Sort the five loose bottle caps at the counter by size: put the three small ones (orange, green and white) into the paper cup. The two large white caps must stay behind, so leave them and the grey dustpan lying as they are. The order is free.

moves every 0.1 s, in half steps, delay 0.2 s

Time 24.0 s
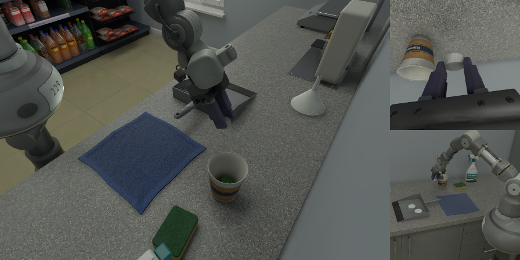C544 R515598354544585472553500585032e431492400

R490482380
R492486410
R494490446
R497494473
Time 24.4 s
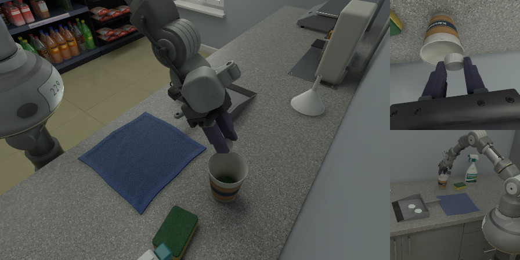C544 R513595333545585472552500585032e429493383

hold
hold
hold
hold
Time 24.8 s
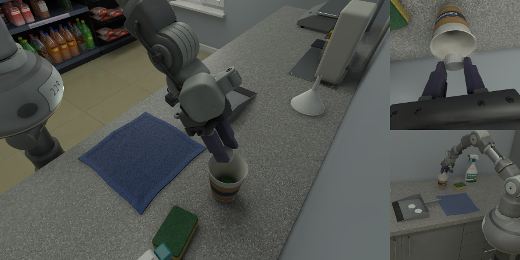C544 R513594328545585472552500585032e427494378

R504518498500498500500
R507540497500496500500
R510564493500494500500
R512574493500494500500
R510566493
